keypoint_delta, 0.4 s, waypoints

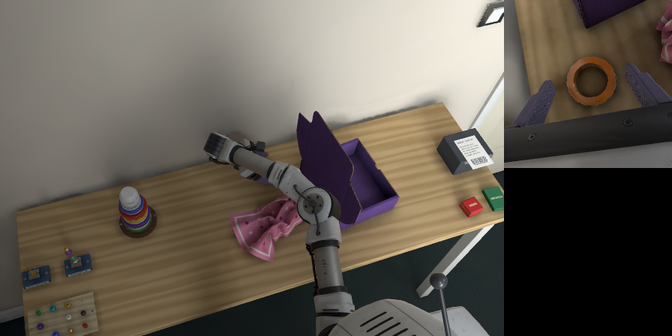R 71 1312 855, 67 73 15, 21 1 -98, 93. Base. Camera 1359, 1 84 55, 100 -2 0

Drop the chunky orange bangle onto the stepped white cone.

R510529502 B500500500
